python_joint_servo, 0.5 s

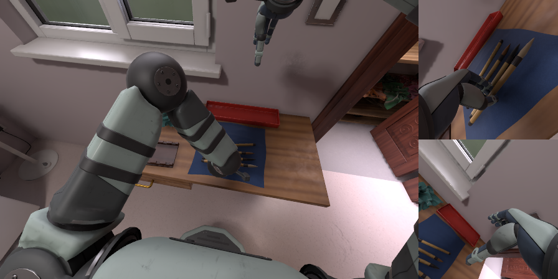R joints 152 2 60 69 72 -33 -24, 527 -33 1219, 0 0 -100, 100 0 0, 81, tips 13 -10 103, 18 89 104, 3 90 105, -11 90 102. L joints 121 -12 46 119 52 26 33, 422 1 824, 0 0 -100, -100 4 -1, 7, tips 12 -29 104, 17 -49 105, 3 -50 104, -10 -49 102. Torso joints 686. Base. Head 10 55. Camera 125 12 1409, 56 10 -82, 17 -98 0
right.servo_j([2.648, 0.032, 1.054, 1.212, 1.253, -0.575, -0.412])
right.gripper.move(0.081)
right.move_thumb(0.013, -0.010, 0.103)
right.move_index(0.018, 0.089, 0.104)
right.move_middle(0.003, 0.090, 0.105)
right.move_ring(-0.011, 0.090, 0.102)
left.servo_j([2.118, -0.208, 0.803, 2.079, 0.908, 0.450, 0.569])
left.gripper.move(0.007)
left.move_thumb(0.012, -0.029, 0.104)
left.move_index(0.017, -0.049, 0.105)
left.move_middle(0.003, -0.050, 0.104)
left.move_ring(-0.010, -0.049, 0.102)
torso.move(0.686)
base.move(0.000, 0.000, 0.000)
head.move(0.175, 0.961)

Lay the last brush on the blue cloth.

left.servo_j([2.095, -0.213, 0.786, 2.052, 0.894, 0.458, 0.550])
left.gripper.move(0.000)
left.move_thumb(0.013, -0.043, 0.099)
left.move_index(0.017, -0.041, 0.102)
left.move_middle(0.004, -0.047, 0.103)
left.move_ring(-0.010, -0.047, 0.101)
